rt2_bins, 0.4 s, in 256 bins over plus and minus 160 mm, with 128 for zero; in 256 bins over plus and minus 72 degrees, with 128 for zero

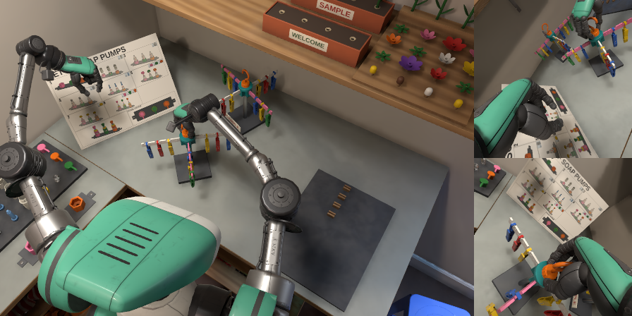R 585 185 206, 0 0 -100, 52 86 0, 22, tips 14 28 124, 21 65 126, 4 64 125, -13 59 122, -28 61 110. L 577 499 291, 0 -1 -100, -71 71 -1, 9, tips 15 -30 124, 15 -65 126, 7 -43 74, -10 -41 66, -22 -39 60. Base. Camera -103 -246 1181, 54 20 -82, 35 -94 0

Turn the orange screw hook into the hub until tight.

0 129 128 128 128 128 62 238 129 131 127 128 125 127 128 126 127 128 128 128 128 128 128 128 128 128 128 128 128 230 128 128 128 128 128 128 128 128 128 128 128 128 128 128 128 128 128 128
